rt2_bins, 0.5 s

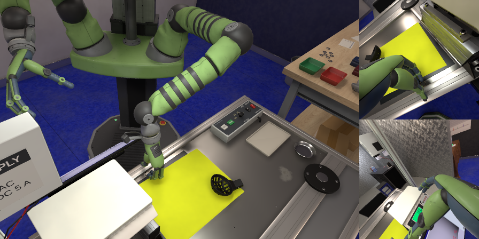R 654 -107 1151, 33 73 -60, 89 -45 -6, 118, tips 15 -28 141, 23 110 144, 6 110 144. L 617 144 815, -25 -25 -94, -67 -66 35, 32, tips 15 -18 147, 23 -67 144, 6 -64 144. Camera 1203 211 1625, -73 4 -68, -2 100 8

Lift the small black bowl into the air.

0 128 128 128 128 128 128 0 128 128 128 128 128 128 128 128 128 127 128 127 128 128 128 192 128 128 128 128 130 128 128 128 128
